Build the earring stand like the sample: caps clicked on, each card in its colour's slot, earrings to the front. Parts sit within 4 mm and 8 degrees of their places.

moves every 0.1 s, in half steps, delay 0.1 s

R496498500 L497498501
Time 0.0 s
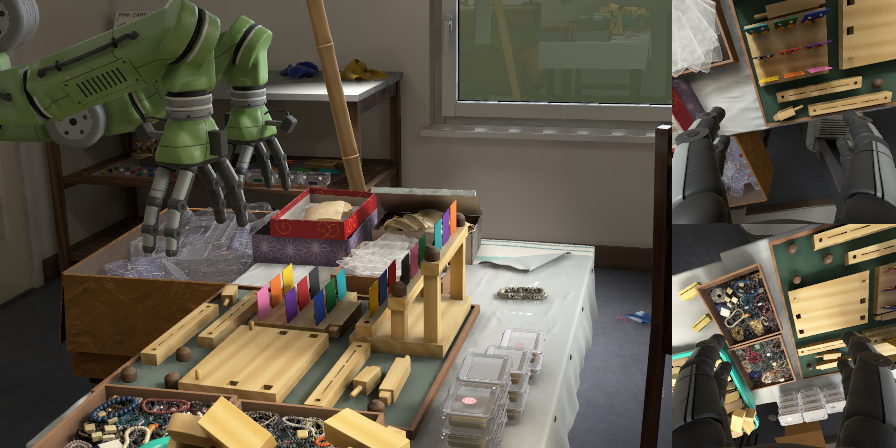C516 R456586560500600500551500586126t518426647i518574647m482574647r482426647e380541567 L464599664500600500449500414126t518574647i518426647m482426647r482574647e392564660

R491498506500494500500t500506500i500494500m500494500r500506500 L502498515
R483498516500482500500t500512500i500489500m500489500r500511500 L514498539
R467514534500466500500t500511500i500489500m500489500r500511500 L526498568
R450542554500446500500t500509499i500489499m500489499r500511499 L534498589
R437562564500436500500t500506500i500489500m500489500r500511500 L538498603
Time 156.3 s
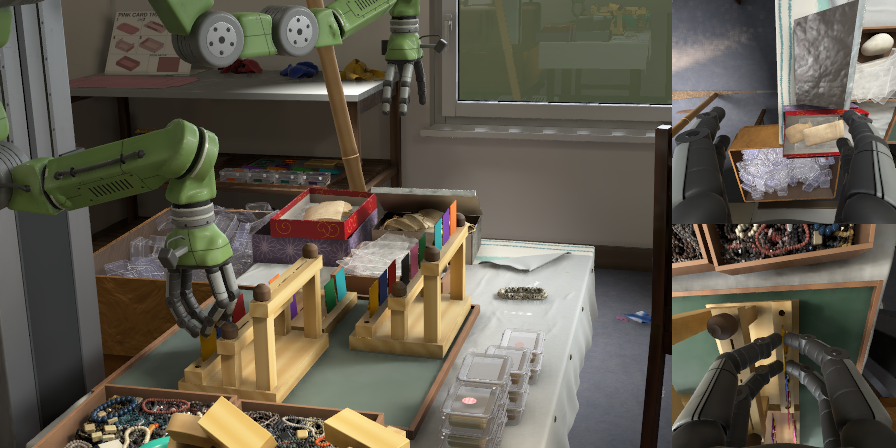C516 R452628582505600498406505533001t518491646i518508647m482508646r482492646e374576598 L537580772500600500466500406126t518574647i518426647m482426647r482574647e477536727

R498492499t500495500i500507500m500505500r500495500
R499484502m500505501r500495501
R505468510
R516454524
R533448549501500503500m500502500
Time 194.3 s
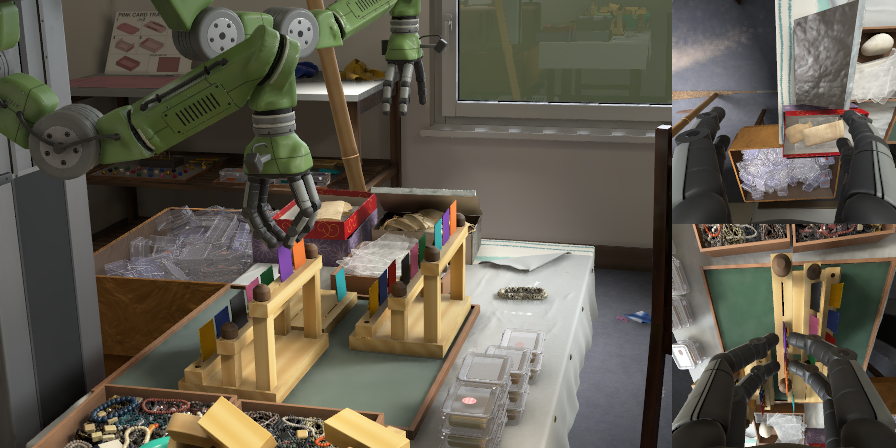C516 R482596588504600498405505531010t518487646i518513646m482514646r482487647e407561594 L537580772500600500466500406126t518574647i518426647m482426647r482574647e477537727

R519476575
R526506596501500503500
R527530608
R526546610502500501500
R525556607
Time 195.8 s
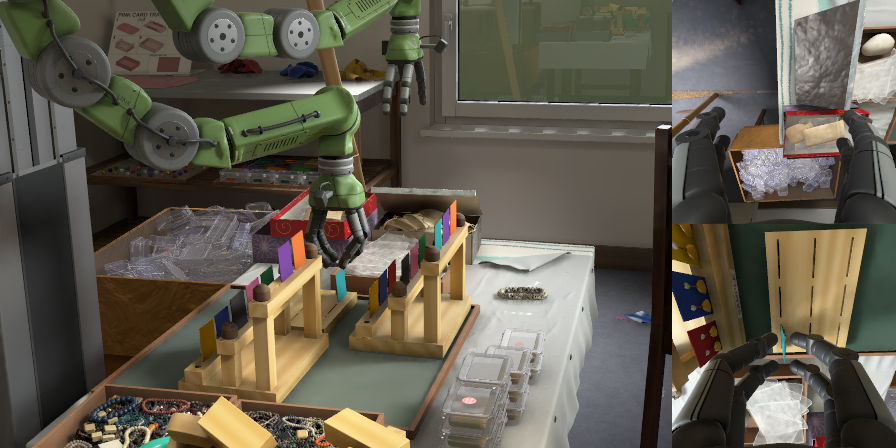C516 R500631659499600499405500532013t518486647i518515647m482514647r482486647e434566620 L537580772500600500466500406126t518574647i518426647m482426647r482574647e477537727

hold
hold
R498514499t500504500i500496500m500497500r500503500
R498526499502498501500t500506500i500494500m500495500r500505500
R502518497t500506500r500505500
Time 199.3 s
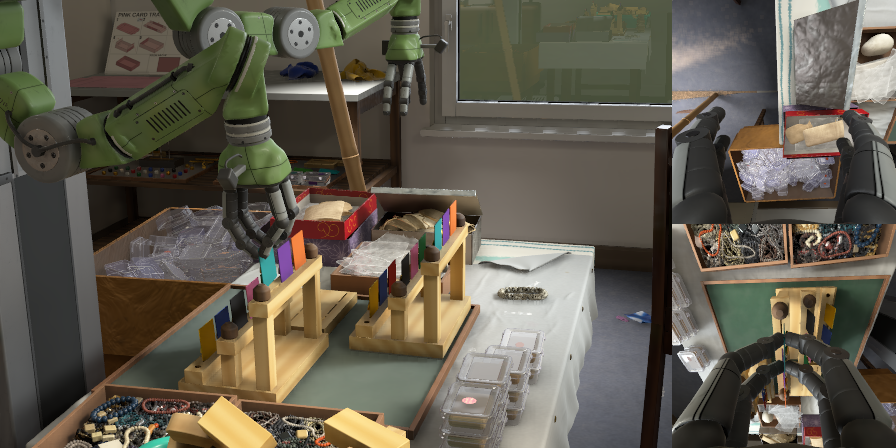C516 R476596573508599510405504531000t518495646i518507647m482507646r482494646e403563591 L537580772500600500466500406126t518574647i518426647m482426647r482574647e477537727

hold
R498500499
R500500500
R503500499499498502500
R506502499496496502500
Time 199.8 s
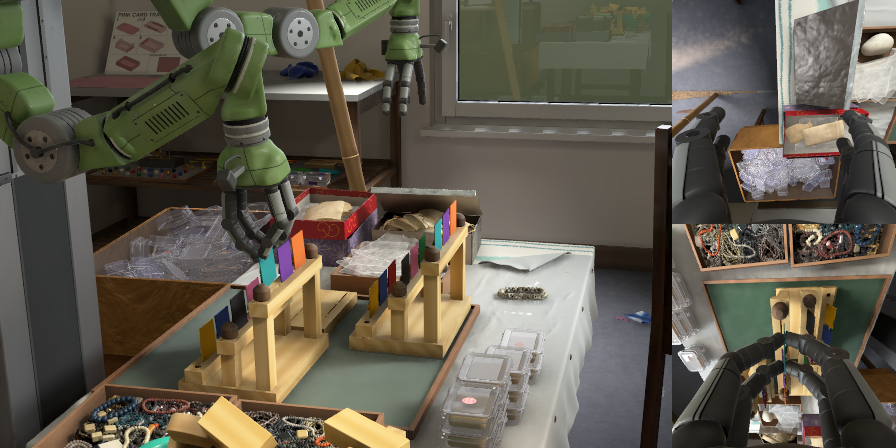C516 R476596573508599510405504531000t518495646i518507647m482507646r482494646e404563590 L537580772500600500466500406126t518574647i518426647m482426647r482574647e477537727

R506502499496496502500
R501502498
R497504498
R497508498
R498508496497500501500
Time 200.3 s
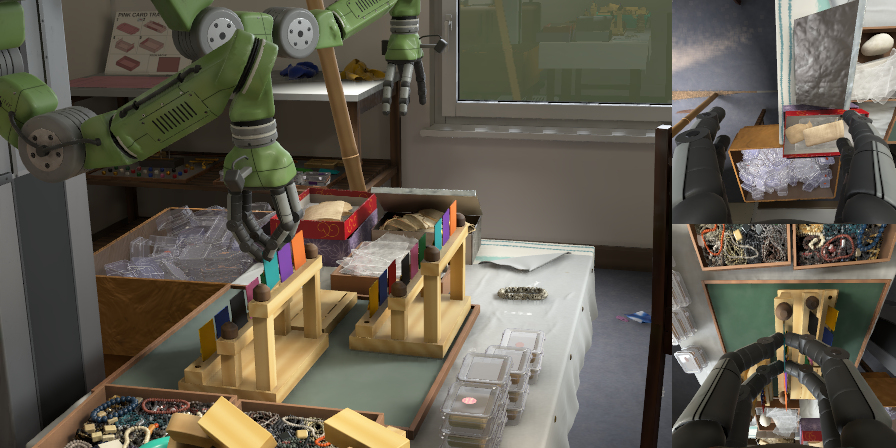C516 R477597573506599509404503529000t518495646i518507647m482507646r482494646e405563590 L537580772500600500466500406126t518574647i518426647m482426647r482574647e477537727

R498504496493500500500
R498506503486500503500
R501508510482502506500
R502506508486500503500
R499502502494500501500
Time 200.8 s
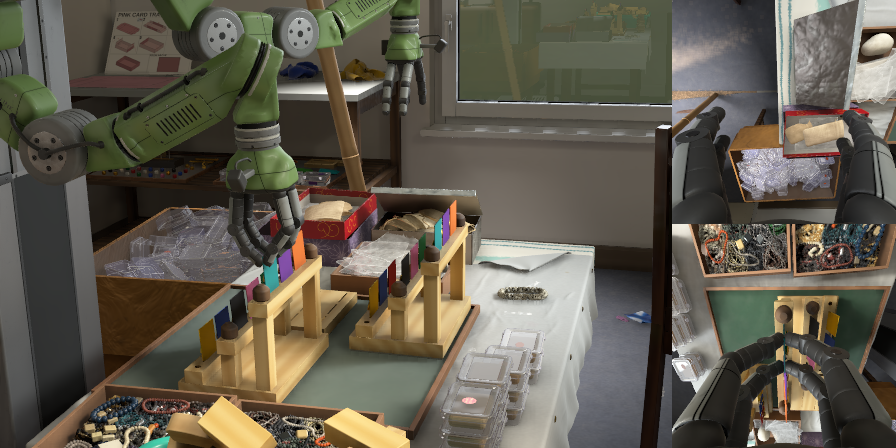C516 R477599573504600499404504529000t518495646i518507647m482507646r482494646e405563591 L537580772500600500466500406126t518574647i518426647m482426647r482574647e477537727

hold
hold
hold
R497504501t500506498i500490496m500493497r500507497
R498510503t500499500i500499500m500499500r500501500
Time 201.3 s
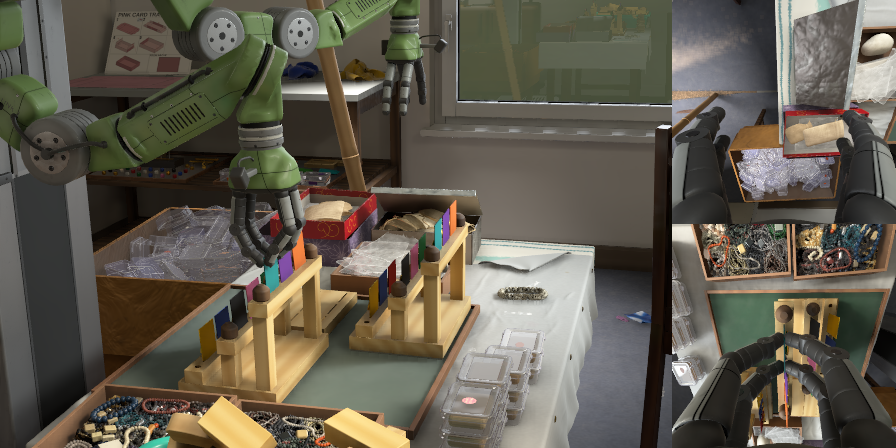C516 R478599574503600497404504529000t518495646i518507647m482507646r482494646e405564592 L537580772500600500466500406126t518574647i518426647m482426647r482574647e477537727

Ri500501500m500501500r500499500
Rt500499500i500502500m500501500r500498500
Rt500499499i500502499m500502499r500498499
R497498498t500498500i500503500m500503500r500497500
R497490498t500491500i500508500m500509500r500492500
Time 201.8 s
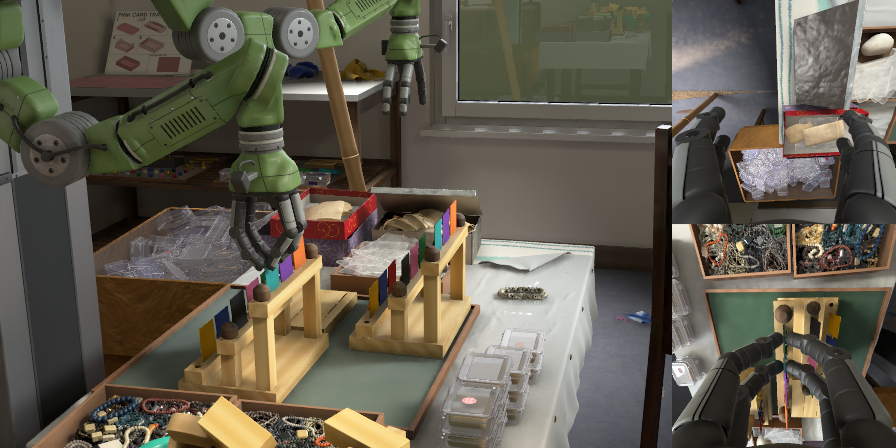C516 R478601574503600497404504529001t518492647i518509647m482509646r482492646e405564592 L537580772500600500466500406126t518574647i518426647m482426647r482574647e477537727

R496480500t500490500i500508500m500509501r500491501
R489466503
R474458508
R441468520502500501500m500501500
R407486532502500504500
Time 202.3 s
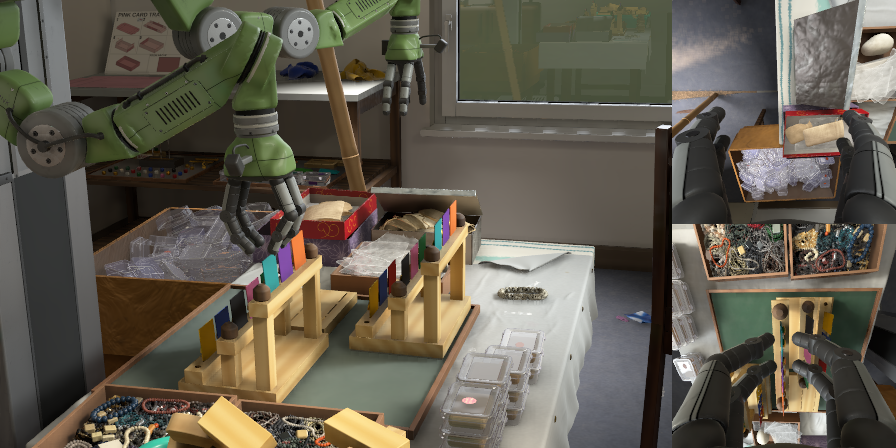C516 R474593576503600497404504529019t518482647i518517647m482518647r482483647e399559593 L537580772500600500466500406126t518574647i518426647m482426647r482574647e477537727

R384496539504500505500
R379498540504500505500
R395498536
R422500527502500504500e421480510
R457502513
